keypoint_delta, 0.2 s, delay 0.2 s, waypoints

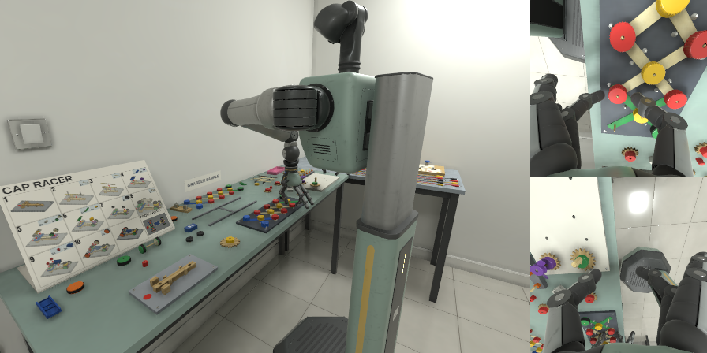R 366 348 1332, -1 100 0, 83 1 -55, 51, tips 0 -35 145, 23 100 131, 0 33 147, -23 102 129. L 121 426 1075, 3 100 -2, -83 4 55, 38, tips 0 28 144, 23 -89 139, 0 -28 146, -23 -92 138. Base. Camera 460, 0 27 96, 100 1 0

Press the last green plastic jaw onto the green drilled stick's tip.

R500499499496501503503501498t500500499i500502498m500500500r500499501 L460450470496500502504500498t500503501i500488492m500499500r500491492 B500501500
